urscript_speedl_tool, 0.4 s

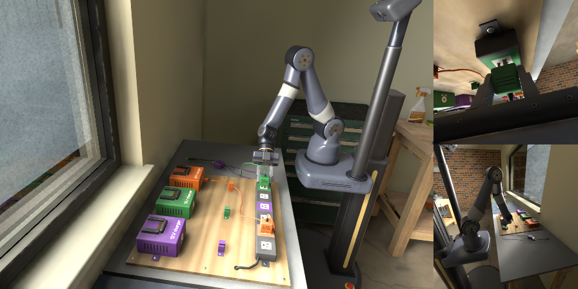R 230 618 1013, -9 71 -70, 99 0 -13, 39. Base. Camera 693, 2 41 91, 100 -4 0

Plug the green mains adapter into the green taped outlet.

speedl(in_tool([0.037, 0.003, 0.035, 0.00, 0.00, 0.00]), a=5)
rq_move(254)
set_base([0.000, 0.000, 0.000])
